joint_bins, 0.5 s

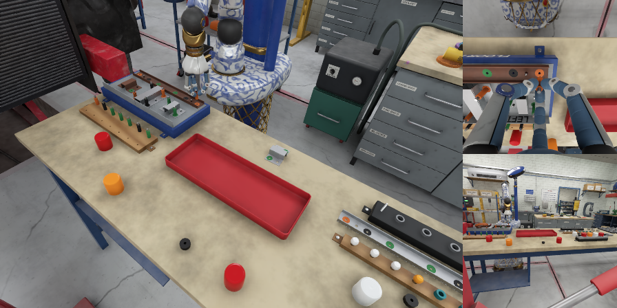R joints -34 5 -19 130 2 46 -46, 369 82 61, 0 0 -100, 50 86 0, 6, tips 0 -11 147, 9 5 146, -11 6 146. Torso joints 539. Base. Camera 999 683 611, -58 -39 -71, -60 80 5

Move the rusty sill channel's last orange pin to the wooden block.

141 150 125 77 137 159 109 0 128 127 128 130 129 129 126 129 129 128 128 128 128
